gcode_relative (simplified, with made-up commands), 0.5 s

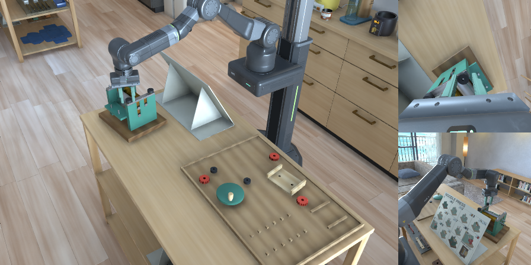R 783 25 181, 0 -1 -100, 94 -33 0, 35. Base. Camera 1239 1306 1073, -41 -66 -63, -85 53 0

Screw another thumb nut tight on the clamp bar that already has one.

G91 G1 X0.0 Y0.0 Z0.4 A0.2 B0.2 C54.3 S16.7
